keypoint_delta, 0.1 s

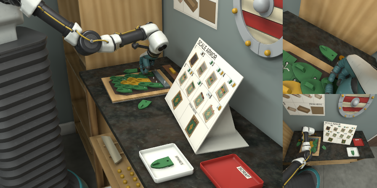R -22 719 1677, -17 98 -5, -28 0 96, 0, tips 18 37 106, 19 55 108, 6 44 67, -10 40 59, -21 40 54. Base. Camera 748, -2 44 90, 100 4 0

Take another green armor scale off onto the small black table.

R499498499500499500500500500t503522484i504480485m500500498r500501498l500501498 B500500500
